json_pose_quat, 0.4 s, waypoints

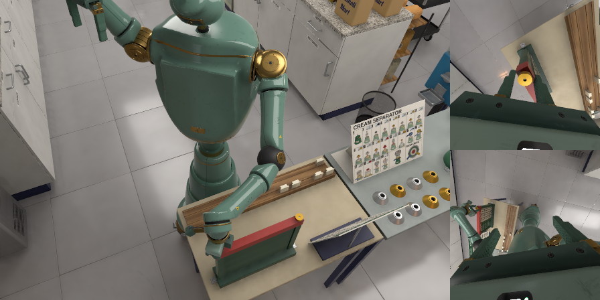R 284 -221 860, 15 -1 -99, -42 -91 -6, 110. L 563 215 299, 1 1 -100, -100 2 -1, 38. Base. Camera 944 350 1364, -58 -17 -79, -28 96 0
{"right": {"position": [0.284, -0.221, 0.860], "rotation": [0.012, -0.973, 0.217, -0.073], "gripper": 0.110}, "left": {"position": [0.563, 0.215, 0.299], "rotation": [0.005, -0.699, 0.715, 0.001], "gripper": 0.038}, "base": [0.000, 0.000, 0.000]}

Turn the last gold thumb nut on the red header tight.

{"right": {"rotation": [0.011, -0.973, 0.219, -0.072]}, "left": {"position": [0.564, 0.215, 0.299], "rotation": [0.005, -0.935, 0.356, -0.003]}}
